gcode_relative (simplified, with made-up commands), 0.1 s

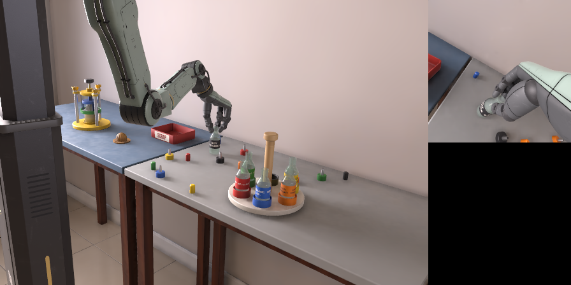R 616 289 104, 0 0 -100, 100 5 0, 12, tips 20 41 148, 31 70 150, 8 73 149, -13 49 74. Base. Camera -277 -937 561, 56 77 -32, 82 -58 4

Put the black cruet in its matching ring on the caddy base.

G91 G1 X0.3 Y-1.4 Z7.2 A0.0 B0.0 C0.0 S0.0
M100 (index) -0.7 -2.6 -0.4
M100 (middle) 0.2 -1.2 -1.0
M100 (ring) 0.0 1.1 -1.8
